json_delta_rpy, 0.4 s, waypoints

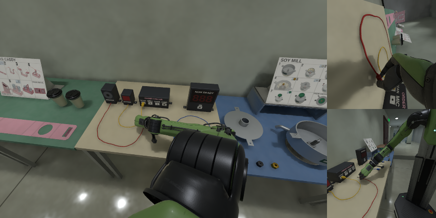R 437 -434 27, 23 -64 -73, 94 33 0, 2, tips 15 34 123, 16 59 125, 7 44 63, -10 42 57. Base. Head -60 47. Camera 90 -70 662, 34 -60 -73, -87 -50 0

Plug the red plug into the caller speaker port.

{"arm": {"position": {"x": -24.7, "y": 22.1, "z": 25.6}, "rotation": {"roll": -1.0, "pitch": 0.7, "yaw": 12.1}, "grip": 0.00, "thumb": {"thumb_x": 0.8, "thumb_y": 9.8, "thumb_z": -3.1}, "index": {"index_x": 2.0, "index_y": -8.9, "index_z": -3.4}, "middle": {"middle_x": 0.0, "middle_y": 1.0, "middle_z": -1.0}, "ring": {"ring_x": 0.0, "ring_y": 1.0, "ring_z": -1.0}}}
